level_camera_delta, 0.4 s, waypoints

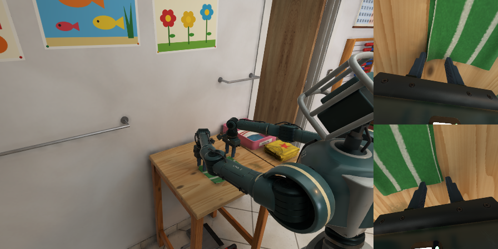R 280 728 1111, 2 100 0, -53 1 85, 42. L 94 730 979, 0 100 1, 52 0 -85, 42. Base. Camera 762, 0 43 90, 100 -1 0

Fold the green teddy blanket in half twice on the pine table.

R502465496500500500514 L502464497500500500514 B500500500
